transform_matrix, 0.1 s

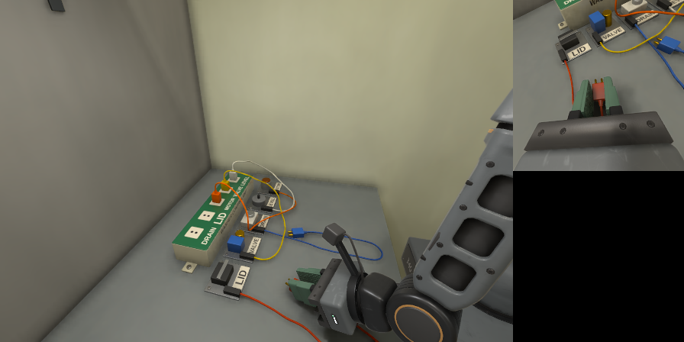R 416 129 34, 82 -32 -47, -36 -93 0, 20. Base. Camera 403 412 424, 27 -83 -48, -96 -29 -4
matrix: 0.440 -0.365 0.821 0.416 -0.172 -0.931 -0.322 0.129 0.881 0.000 -0.472 0.034; gripper: 0.020
base: 0.000 0.000 0.000

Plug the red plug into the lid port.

matrix: 0.487 -0.299 0.820 0.423 -0.154 -0.954 -0.256 0.121 0.860 -0.001 -0.511 0.067; gripper: 0.000
